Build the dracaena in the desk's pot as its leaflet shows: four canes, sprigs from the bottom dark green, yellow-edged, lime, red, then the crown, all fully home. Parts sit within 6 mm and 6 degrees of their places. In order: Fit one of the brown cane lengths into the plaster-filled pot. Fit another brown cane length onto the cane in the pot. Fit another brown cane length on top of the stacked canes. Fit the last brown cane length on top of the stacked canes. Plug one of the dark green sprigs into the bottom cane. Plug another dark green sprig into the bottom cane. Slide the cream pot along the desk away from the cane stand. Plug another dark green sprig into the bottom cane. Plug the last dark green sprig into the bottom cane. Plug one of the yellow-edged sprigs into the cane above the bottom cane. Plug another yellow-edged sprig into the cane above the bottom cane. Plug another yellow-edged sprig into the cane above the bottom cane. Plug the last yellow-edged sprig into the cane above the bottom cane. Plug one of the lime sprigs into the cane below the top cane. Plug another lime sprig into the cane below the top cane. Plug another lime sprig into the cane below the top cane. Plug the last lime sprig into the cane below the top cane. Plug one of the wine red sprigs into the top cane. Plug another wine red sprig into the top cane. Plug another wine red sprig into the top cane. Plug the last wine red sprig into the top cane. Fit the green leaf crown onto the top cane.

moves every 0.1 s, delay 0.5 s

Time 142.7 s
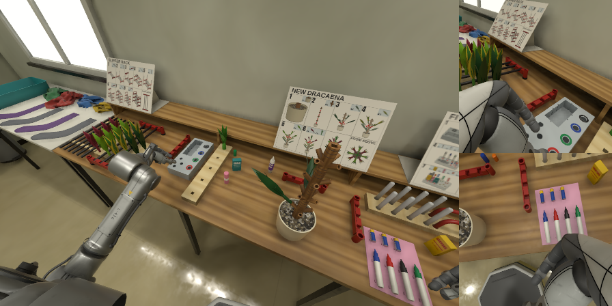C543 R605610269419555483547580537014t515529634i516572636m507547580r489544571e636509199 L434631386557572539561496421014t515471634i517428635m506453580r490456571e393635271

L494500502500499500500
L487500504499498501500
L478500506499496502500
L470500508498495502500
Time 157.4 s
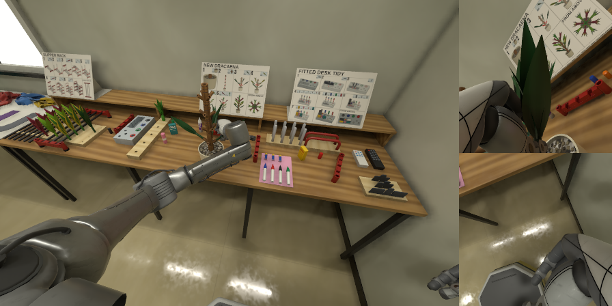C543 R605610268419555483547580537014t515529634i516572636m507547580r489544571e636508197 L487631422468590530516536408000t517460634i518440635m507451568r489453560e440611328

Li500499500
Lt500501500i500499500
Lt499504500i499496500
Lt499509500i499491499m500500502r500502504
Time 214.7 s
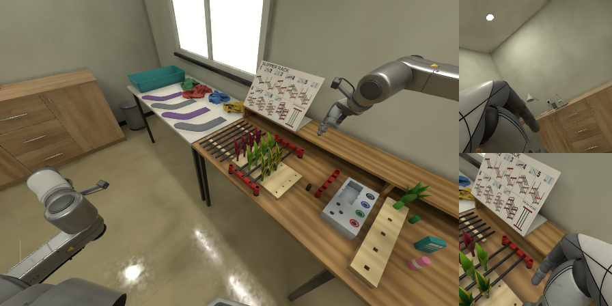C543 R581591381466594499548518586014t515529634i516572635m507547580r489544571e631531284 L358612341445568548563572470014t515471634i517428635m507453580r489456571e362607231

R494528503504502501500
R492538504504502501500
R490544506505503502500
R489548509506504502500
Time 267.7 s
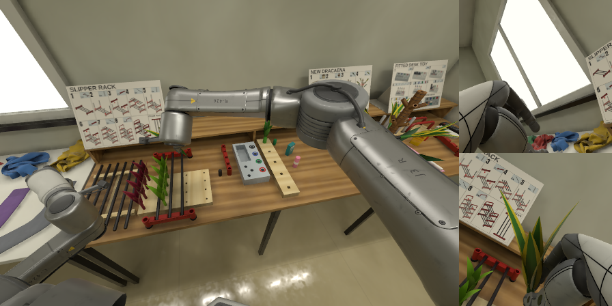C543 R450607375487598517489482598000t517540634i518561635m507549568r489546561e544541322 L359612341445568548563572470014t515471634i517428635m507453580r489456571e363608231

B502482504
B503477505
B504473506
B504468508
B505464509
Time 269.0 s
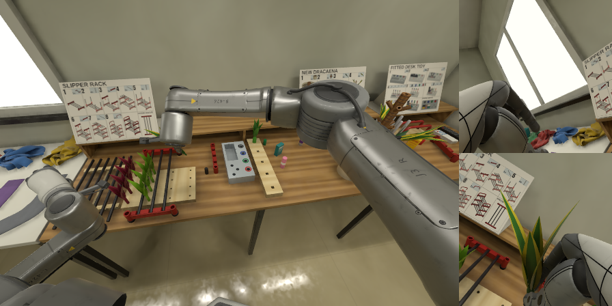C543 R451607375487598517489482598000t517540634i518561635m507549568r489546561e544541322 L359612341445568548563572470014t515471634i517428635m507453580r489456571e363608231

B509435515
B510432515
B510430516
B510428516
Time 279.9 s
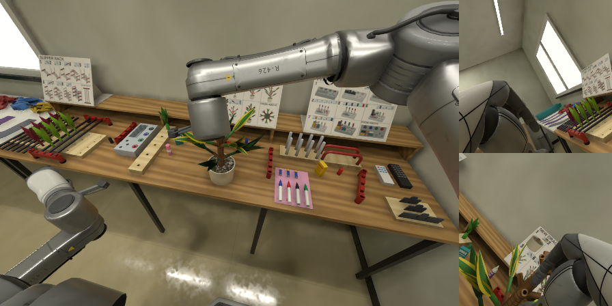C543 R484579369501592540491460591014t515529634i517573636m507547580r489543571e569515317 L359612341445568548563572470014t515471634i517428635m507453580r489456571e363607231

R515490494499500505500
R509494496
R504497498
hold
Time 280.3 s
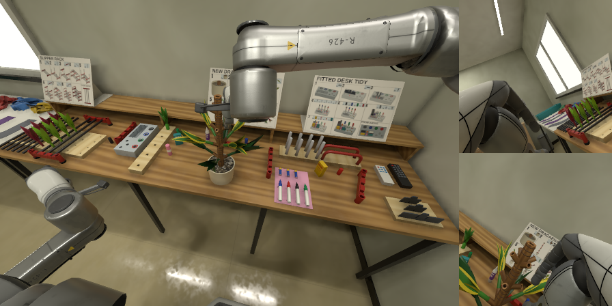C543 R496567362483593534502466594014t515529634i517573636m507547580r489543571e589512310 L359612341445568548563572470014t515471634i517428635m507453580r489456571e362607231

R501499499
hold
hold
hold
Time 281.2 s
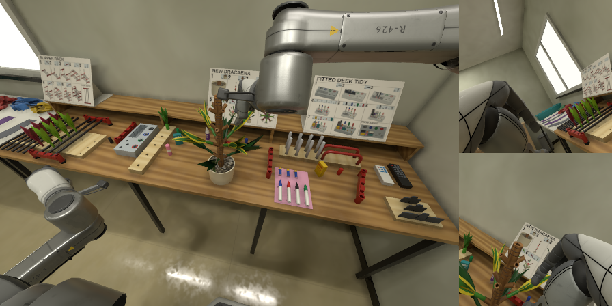C543 R503563360477592532505468595014t515529634i517573636m507547580r489543571e599511306 L359612341445568548563572470014t515471634i517428635m507453580r489456571e362607231

B501504501
R501499499 B503508501
R500500499499500500500 B504513502
B505518502
B507522503
B508526504
R500499499 B509530505
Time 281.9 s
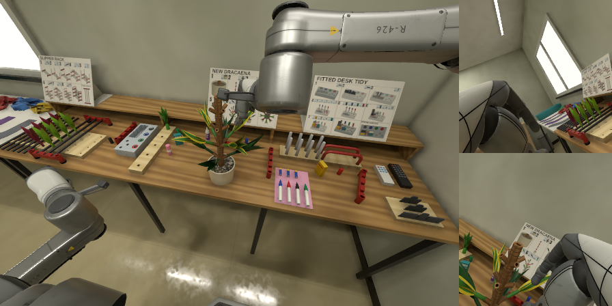C543 R503563360477592533505468595014t515529634i517573636m507547580r489543571e598511306 L358611341445568548563572470014t515471634i517428635m507453580r489456571e362607232

B510534505
B512538505
B513542506
B514546506
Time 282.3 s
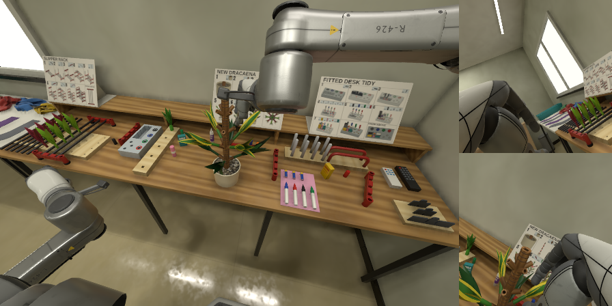C543 R503563360477592532505469595014t515529634i517573636m507547580r489543571e599511306 L358612341445568548563572470014t515471634i517428635m507453580r489456571e362607232

B515549507
B516552507
B516555508
B517558508
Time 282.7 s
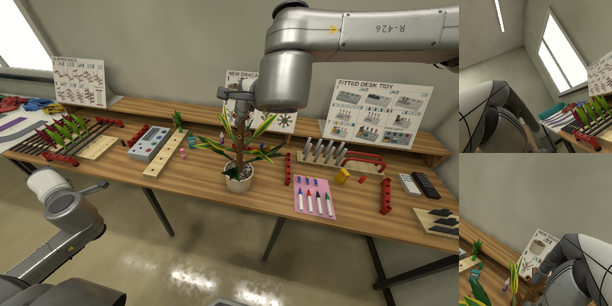C543 R503563360477592532505469595014t515529634i517573636m507547580r489543571e598511306 L358612341445568548563572470014t515471634i517428635m507453580r489456571e362607232

B518560509
B519562509
B519564509
B520565509
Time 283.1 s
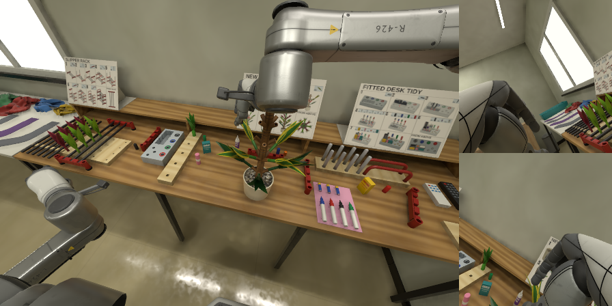C543 R503563360477592532505469595014t515529634i517573636m507547580r489543571e599511306 L358612341445568548563572470014t515471634i517428635m507453580r489456571e362607231

B520567510
B520568510
B521569510
B521569510
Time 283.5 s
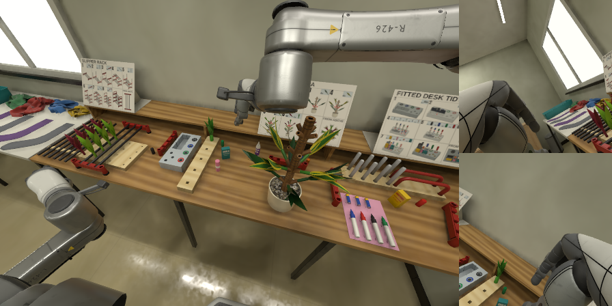C543 R503563360477592532505469595014t515529634i517573636m507547580r489543571e599511306 L358612341445568548563572470014t515471634i517428635m507453580r489456571e362607231

B521570510
B520569510
B520569510
B520568510
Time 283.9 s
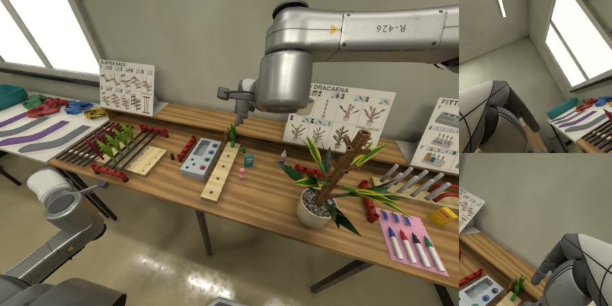C543 R503563360477592532505469595014t515529634i517573636m507547580r489543571e599511305 L358612341445568548563572470014t515471634i517428635m507453580r489456571e362607231

B521567509
B520566509
B519565509
B519563509
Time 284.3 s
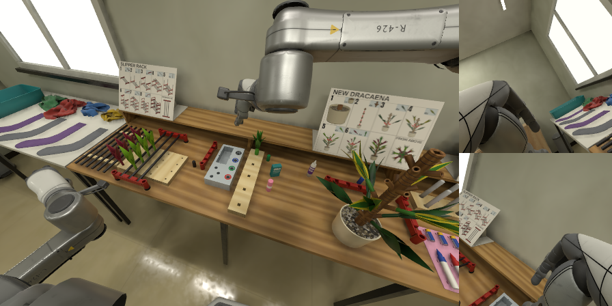C543 R503563360477592532505469595014t515529634i517573636m507547580r489543571e599511305 L359612341445568548563572470014t515471634i517428635m507453580r489456571e362607231

B519561509
B517558509
B516555508
B516552507
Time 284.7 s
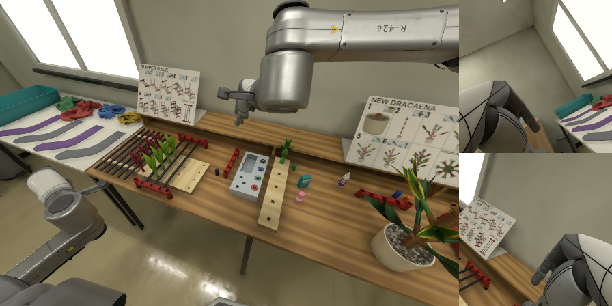C543 R503563360477592532505469595014t515529634i517573636m507547580r489543571e599511305 L359612341445568548563572470014t515471634i517428635m507453580r489456571e362607231

B515550507
B514546507
B513543506
B512539506
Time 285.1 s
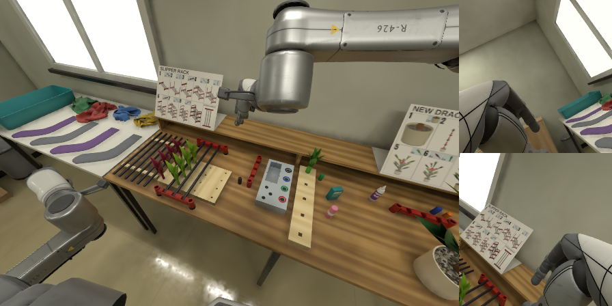C543 R503563359477592532505469595014t515529634i517573636m507547580r489543571e600511305 L359612341445569548563572470014t515471634i517428635m507453580r489456571e363607231

B511536505
B510531504
B508527504
B507523504
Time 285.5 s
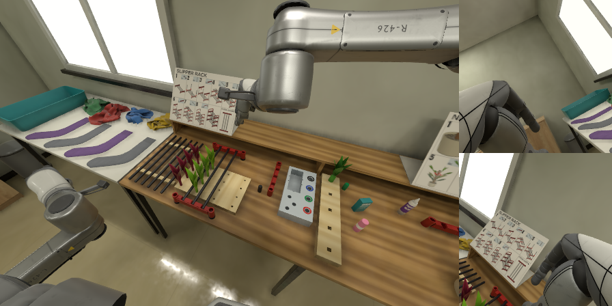C543 R503563360477592532505469595014t515529634i517573636m507547580r489543571e599511305 L359612341445568548563572470014t515471634i517428635m507453580r489456571e362607231

B505518503
B504514502
B503509501
B502505500
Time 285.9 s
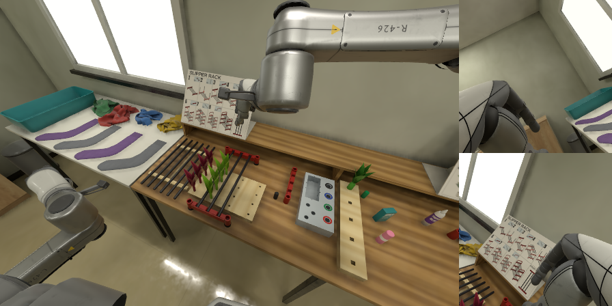C543 R503563359477592532505469595014t515529634i517573636m507547580r489543571e600511305 L359612341445568548563572470014t515471634i517428635m507453580r489456571e363607231

hold
hold
hold
hold
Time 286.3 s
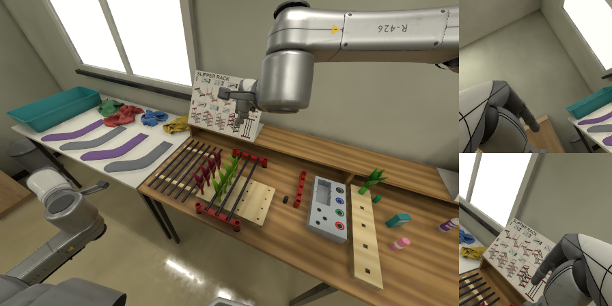C543 R503563359477592532505469595014t515529634i517573636m507547580r489543571e600511305 L359612341445568548563572470014t515471634i517428635m507453580r489456571e363607231

hold
hold
hold
hold
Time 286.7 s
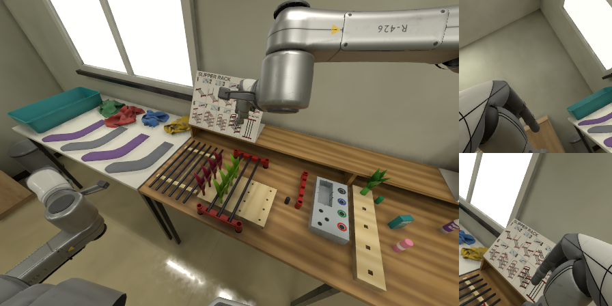C543 R503563359477592532505469595014t515529634i517573636m507547580r489543571e599511305 L359612341445568548563572470014t515471634i517428635m507453580r489456571e362607231

R503504501
R505511504499500501500
R508519507498501502500
R511526510498501503500
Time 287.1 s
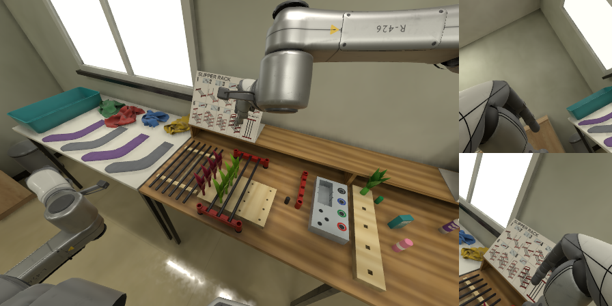C543 R503563360477592532505469595014t515529634i517573636m507547580r489543571e599511305 L359612341445568548563572470014t515471634i517428635m507453580r489456571e362607231

R514535514497502504500
R515541517496502505500
R515544517496502505500
R516546517496502505500
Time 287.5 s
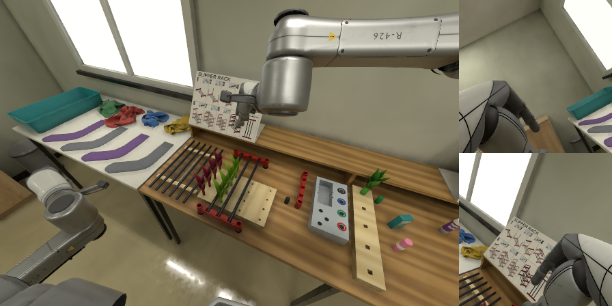C543 R504566361476592531505470595014t515529634i517573636m507547580r489543571e600513306 L359612341445568548563572470014t515471634i517428635m507453580r489456571e362607231

R517547516495502505500
R518547515495502505500
R519546515495503505500
R519546515495503505500
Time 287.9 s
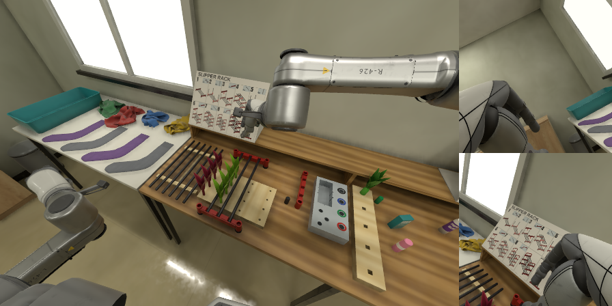C543 R509582368471592526509475596014t515529634i517573636m507547580r489543571e604524307 L359612341445568548563572470014t515471634i517428635m507453580r489456571e362607231

R518547514495503505500
R514547514496502505500
R507548514496502505500
R500548514496502504500
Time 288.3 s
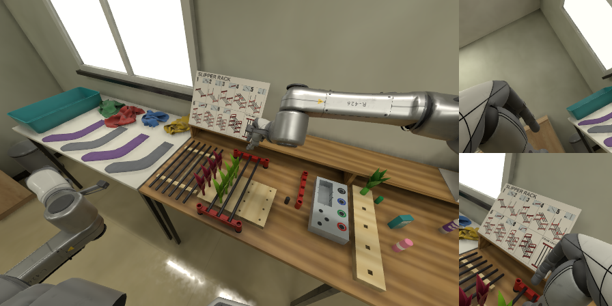C543 R516603375465592520514484598014t515529634i517573636m507547580r489543571e608539307 L359612341445568548563572470014t515471634i517428635m507453580r489456571e362607231

R491546512497502504500
R485541510498501504500e477528509
R483534507499501503500
R484525505500501502500
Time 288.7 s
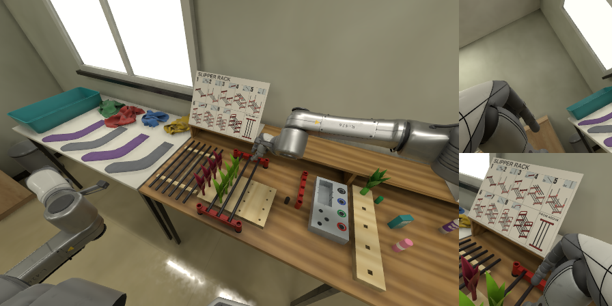C543 R522624382459590514518492598014t515529634i517573636m507547580r489543571e610552306 L358612341445568548563572470014t515471634i517428635m507453580r489456571e362607231

R487517502500500502500
R491511501
R496505499
R499501499500501500500
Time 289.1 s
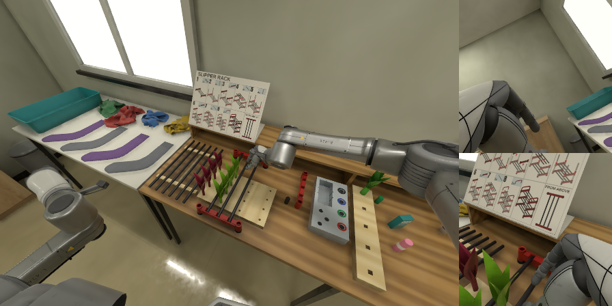C543 R518643387454588510520499598014t515529634i517573636m507547580r489543571e603565309 L358612341445568548563572470014t515471634i517428635m507453580r489456571e362607231

hold
hold
hold
hold
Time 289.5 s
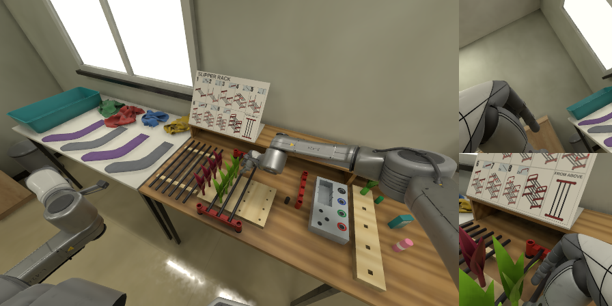C543 R513651388452587510520500598014t515529634i517573636m507547580r489543571e597572311 L359611341445568548563572470014t515471634i517428635m507453580r489456571e362607231

hold
R500498499
hold
R500499499
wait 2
R498504499t500502501i500496500
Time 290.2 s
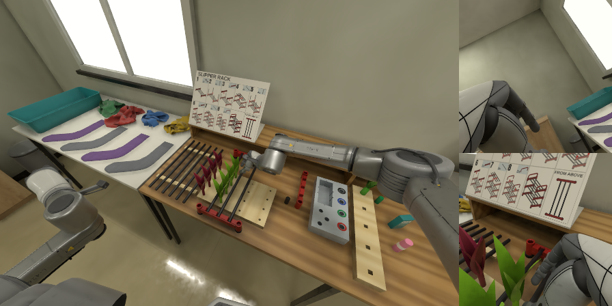C543 R513651388453587510521500598014t515529634i517573636m507547580r489543571e596573311 L359611341445568548563572470014t515471634i517428635m507453580r489456571e362607231

R496509499t500501500i500496499
R494512500t501506499i501491498m500500499r500500499
R493513500t500502500i499499500m500500501r500500501
R493513500t500503500i500497500m501500500r499500500
R493513500t499498501i499503501m500500501r500500501
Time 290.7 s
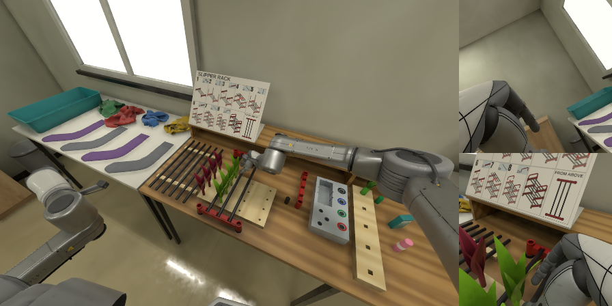C543 R512651388453587510521500598014t515529634i517573636m507547580r489543571e596573311 L359611341445568548563572470014t515471634i517428635m507453580r489456571e362607231

R494512500t500499500
R495510500
R498505500
hold
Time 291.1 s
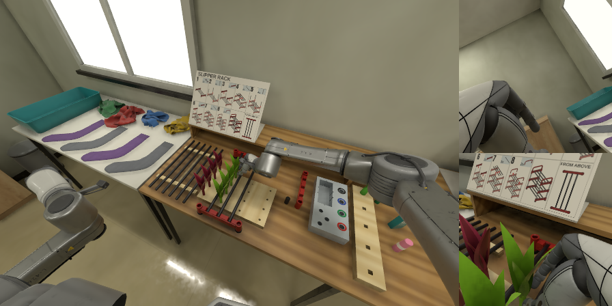C543 R509657389453587510521500598008t516533634i517567635m507547580r489543571e593576311 L359611341445568548563572470014t515471634i517428635m507453580r489456571e362607231

hold
Rt500501500i500497500
Rt501504500i501494500
Ri501494500
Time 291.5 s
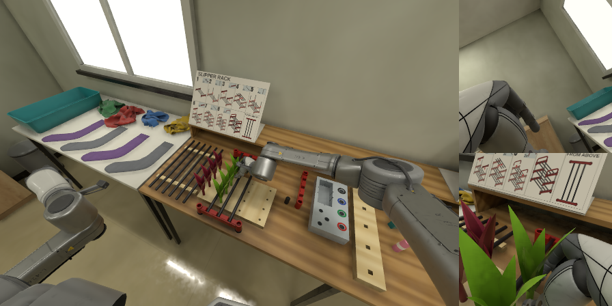C543 R507662389453587510521500598009t516532634i516568636m507547581r489543572e589580312 L359611341445568548563572470014t515471634i517428635m507453580r489456571e362607231

Rt501504501i501493500
Rt501503501i501494500
Rt501504500i500496500
Rt500504498i500495498m500500499r500500499
Rt501508497i501491496m500500497r500500497
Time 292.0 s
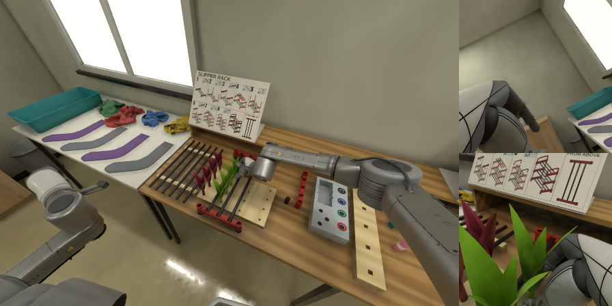C543 R507662389453587510521500598007t516533634i517566636m507547581r489543572e588581312 L359611341445568548563572470014t515471634i517428635m507453580r489456571e362607231

Rt501512496i502487495m500500496
R500494498t501512496i502489496r500500497
R500489498t501512496i502489496m500500497r500500497
R501485499t501512496m500500497r500500497
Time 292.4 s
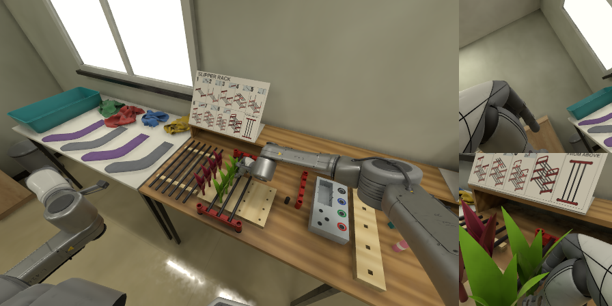C543 R507662389453587510521500598002t516536635i517561637m507547581r489543572e588581312 L359611341445568548563572470014t515471634i517428635m507453580r489456571e362607231

R502484500t501511497i502488496m500500497r500500497
R503484501t501511497m500500497r500500497
R505484502499500500500t501511497m500500497r500501497
R507480503498500500500t501511497i502489496m500500497r500501497
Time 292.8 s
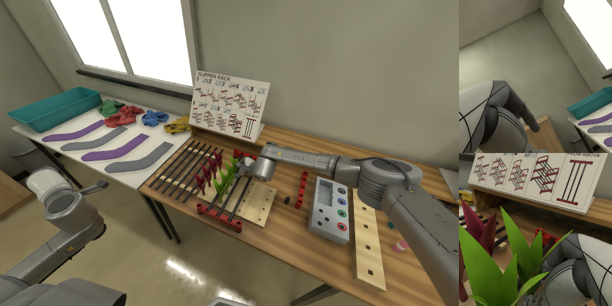C543 R507661389453588510521500598000t516537634i517559636m507547577r489543569e589580312 L359611341445568548563572470014t515471634i517428635m507453580r489456571e362607231

R509476503497500500500t501511497m500500497
R511469502497500500500t501511497m500500497r500501498
R513462499496500500500t501511497m500501497
R514456494494500501500t501511497r500501499
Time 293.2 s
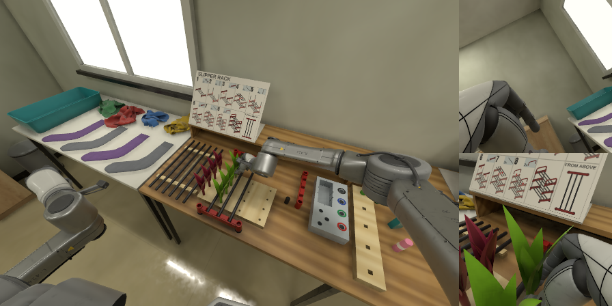C543 R507655390453588510521500598000t516538634i518559636m507547573r489543565e591576312 L359611341445568548563572470014t515471634i517428635m507453580r489456571e362607231

R514452488493500502500t501511497r500502499
R514450483493499503500t501511497
R512450479492499504500t501511497
R511451477492499505500t501511496
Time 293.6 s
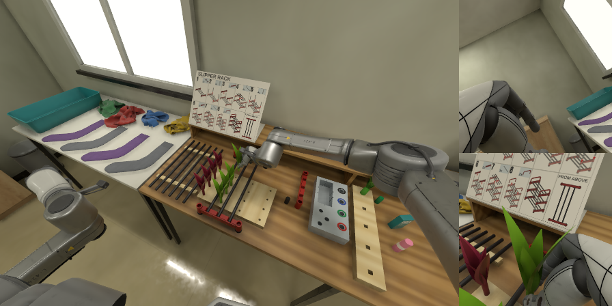C543 R511645391453588507521503598000t516538634i518559636m507547570r489545562e594568313 L359611341445568548563572470014t515471634i517428635m507453580r489456571e362607231

R510452476492498506500
R509451476492498507500
R509451476492498507500
R510452476493497506500
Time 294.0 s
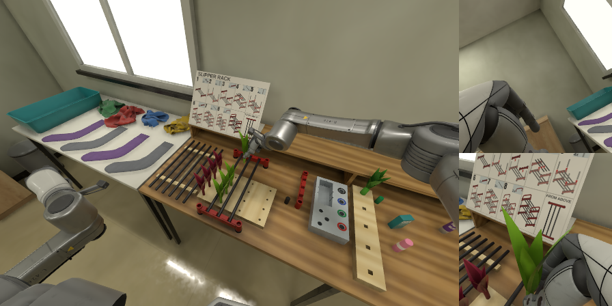C543 R516626387451587500521512597000t516538634i518559636m507548568r489547560e602555311 L359611341445568548563572470014t515471634i517428635m507453580r489456571e362607231

R511452476493497506500
R511452477494498506500
R511454478495498505500
R510461480496498503500
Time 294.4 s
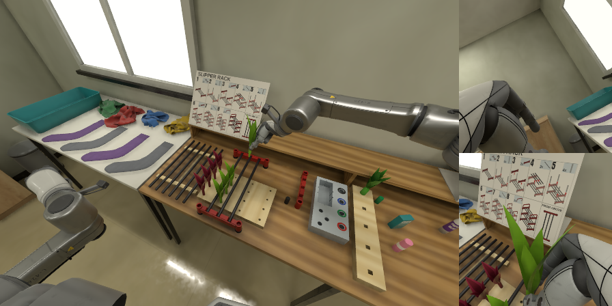C543 R520605377444582490518524595000t517538634i518559636m507548568r489547560e612545305 L359611341445568548563572470014t515471634i517428635m507453580r489456571e362607231

R509468483496498502500
R507477487497499502500e506490492
R505485491
R502491495
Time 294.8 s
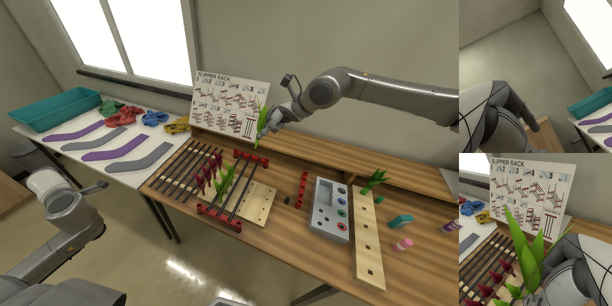C543 R523584367438576481513534593000t517538634i518559636m507548568r489547560e620538298 L358611341445568548563572470014t515471634i517428635m507453580r489456571e362607231

R501496497
hold
hold
hold
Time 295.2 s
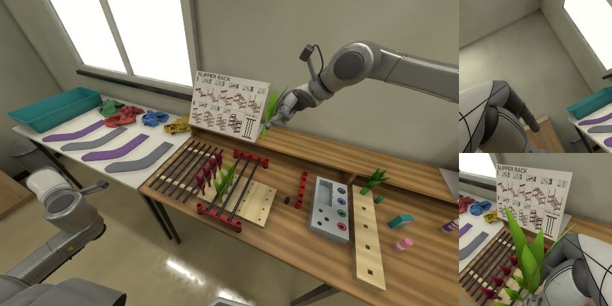C543 R527570360435572476510539591000t517538634i518559636m507548568r489547560e624533293 L358612341445568548563572470014t515471634i517428635m507453580r489456571e362607231

hold
R501500498
hold
hold
hold
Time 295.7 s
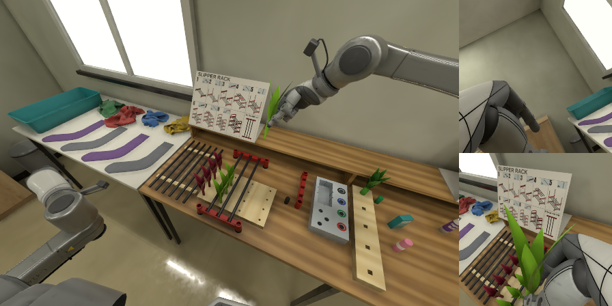C543 R527568359435572476510540591000t517538634i518559636m507548568r489547560e625531292 L358612341445568548563572470014t515471634i517428635m507453580r489456571e362607231

B500498500
B499494499
B498487497
B497479495
B496471494
B495465493
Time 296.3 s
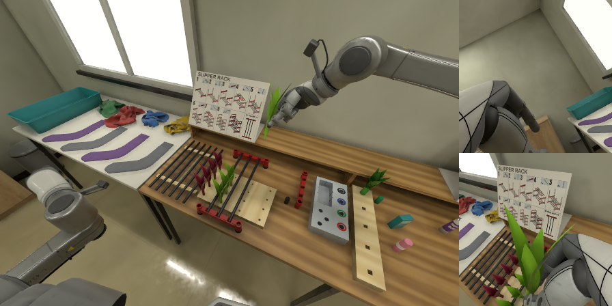C543 R527569359435572476510540591000t517538634i518559636m507548568r489547560e625532292 L358612341445568548563572470014t515471634i517428635m507453580r489456571e362607231

B494459491
B493453490
B492447489
B491442488
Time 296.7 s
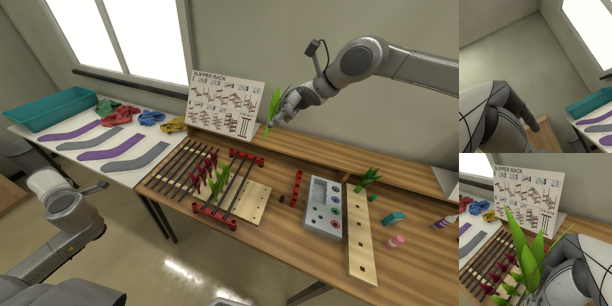C543 R528568358435572476510540591000t517538634i518559636m507548568r489547560e625532292 L359612341445569548563572470014t515471634i517428635m507453580r489456571e362607231

R503499498 B491439487
B490435486
B490432485
B489430485
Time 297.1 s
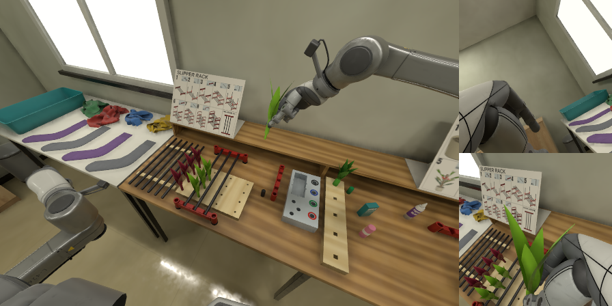C543 R528569358435572476510540591000t517538634i518559636m507548568r489547560e623532293 L359612341445568548563572470014t515471634i517428635m507453580r489456571e360607231

B489429485
B489428484
B489429484
B489429485
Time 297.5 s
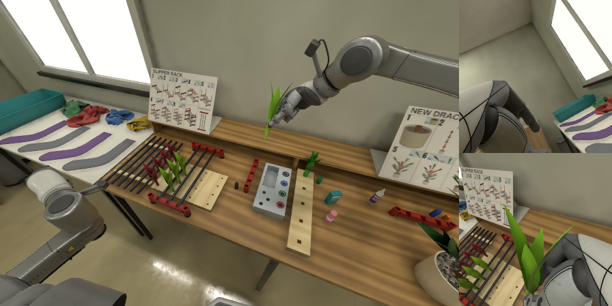C543 R528569359435572476510540591000t517538634i518559636m507548568r489547560e621532293 L359612341445568548563572470014t515471634i517428635m507453580r489456571e359607232

B490430486
B490432486
B490436486
B491440487
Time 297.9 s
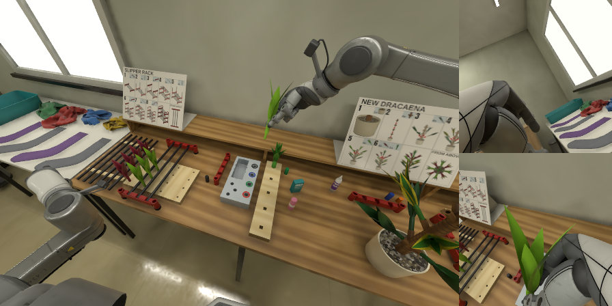C543 R527568359435572476510540591000t517538634i518559636m507548568r489547560e621532294 L358612341445568548563572470014t515471634i517428635m507453580r489456571e358607232

B492444488
B492449489
B493455490
B494461491
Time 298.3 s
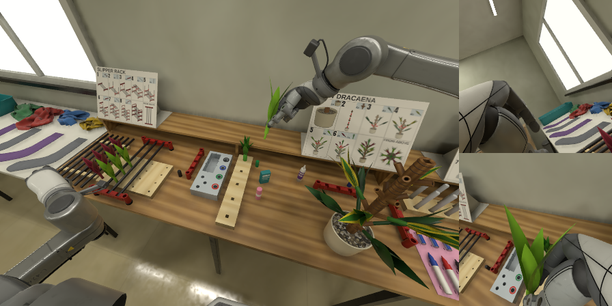C543 R527569359435572476510540591000t517538634i518559636m507548568r489547560e621532294 L358611341445568548563572470014t515471634i517428635m507453580r489456571e358607232

B495467493
B496474495
B498481496
B499488497
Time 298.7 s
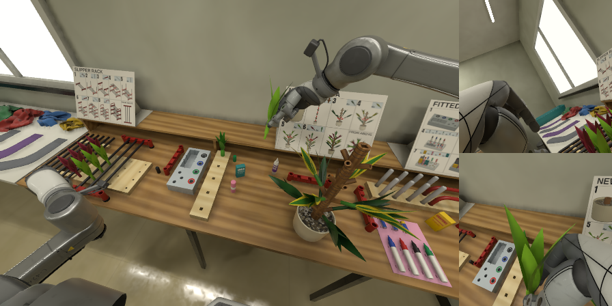C543 R527569359435572476510540591000t517538634i518559636m507548568r489547560e622532293 L358611341445568548563572470014t515471634i517428635m507453580r489456571e359607232

hold
hold
hold
hold
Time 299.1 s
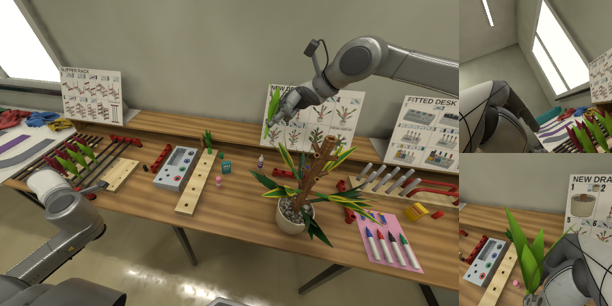C543 R527568359435572476510540591000t517538634i518559636m507548568r489547560e623532293 L358611341445568548563572470014t515471634i517428635m507453580r489456571e360607232

hold
hold
R506501499499499501500
R509503500498498501500
